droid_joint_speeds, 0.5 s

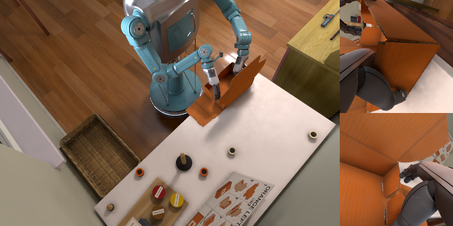R joints 30 3 -48 111 -29 -111 67, 465 -89 864, 13 -7 -99, 83 -54 15, 96, tips 16 -23 117, 21 116 118, 4 117 119. L joints 33 26 -38 103 41 -61 -59, 529 103 827, 57 10 -81, -5 99 9, 12, tips 15 -35 122, 21 -62 124, 4 -62 123. Torso joints 293. Base. Camera 863 -659 2021, -37 23 -90, 70 71 -11

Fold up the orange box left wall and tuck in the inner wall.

[0.00, 0.00, 0.00, 0.00, 0.00, 0.00, 0.00, 0.00, 0.000, 0.000, 0.000, 0.000, 0.000, 0.000, 0.000, 0.000, 0.000, -0.03, 0.02, 0.01, 0.02, -0.02, 0.03, 0.00, 1.00, 0.001, -0.003, -0.001, -0.001, 0.005, -0.002, 0.000, 0.003, -0.001, 0.000, 0.000, 0.000, 0.000]
